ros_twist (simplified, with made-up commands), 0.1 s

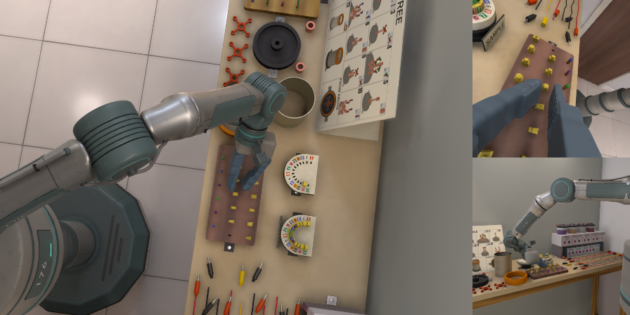R 558 236 51, -14 -73 -67, -98 1 20, 15. Base. Camera 559 135 1301, 0 13 -99, 99 13 1

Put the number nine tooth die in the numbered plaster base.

twist: {linear: {x: 0.000, y: 0.000, z: 0.000}, angular: {x: 0.00, y: 0.00, z: 0.00}}
gripper: {position: 0.015}
cmd_vel: {linear: {x: 0.000, y: 0.000}, angular: {z: 0.00}}
